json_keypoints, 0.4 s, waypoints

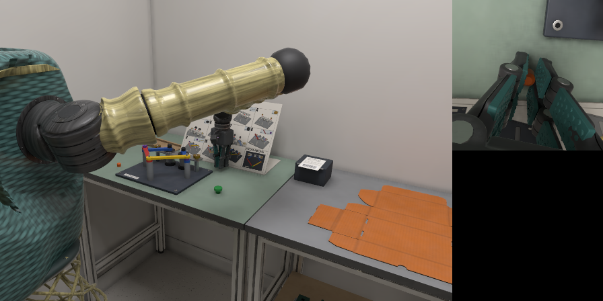R 749 -247 31, 1 0 -100, 32 95 0, 11. Base. Camera -446 -786 563, 86 37 -34, 41 -91 3
{"arm": {"points": [748.4, -246.9, 151.5, 744.0, -261.4, 31.4, 754.0, -232.0, 31.5]}, "base": [0.0, 0.0, 0.000]}

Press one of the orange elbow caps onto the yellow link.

{"arm": {"points": [664.3, -204.8, 256.2, 661.6, -214.1, 136.2, 668.1, -195.2, 136.2]}, "base": [-0.1, 0.0, 0.000]}
